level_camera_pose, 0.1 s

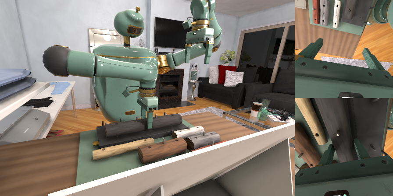R 2 257 534, 0 100 1, -39 -1 92, 54. L 214 -5 613, 1 100 0, -39 0 92, 110. Base. Camera 332, 1 27 96, 100 -2 0
R500564383500600501461499592054 L553499403501600500461500592110 B500500500

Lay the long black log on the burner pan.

R501567383500600500461500592045
